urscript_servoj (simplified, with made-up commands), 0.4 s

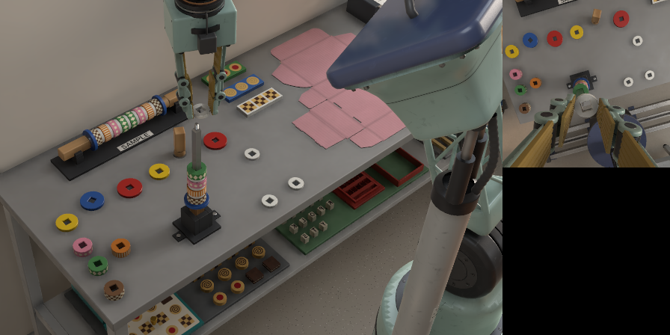R joints -10 19 119 -1 42 35, 625 99 364, 0 -2 -100, -40 -91 1, 37. Torso joints 151. Base. Camera -367 886 1463, 51 -48 -71, -65 -76 4
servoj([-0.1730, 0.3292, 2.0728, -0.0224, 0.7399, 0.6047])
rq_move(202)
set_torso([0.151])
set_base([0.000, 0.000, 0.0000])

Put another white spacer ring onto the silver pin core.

servoj([-0.1863, 0.3357, 2.0835, 0.0062, 0.7215, 0.5936])
rq_move(210)
